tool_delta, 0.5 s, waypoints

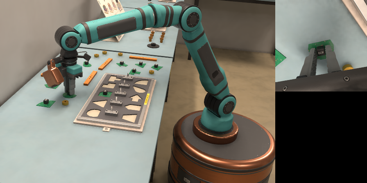R -245 626 1238, 0 100 0, 78 0 -63, 20. Camera 647, 3 44 90, 100 -6 0

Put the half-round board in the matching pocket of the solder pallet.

R498511481500500505480
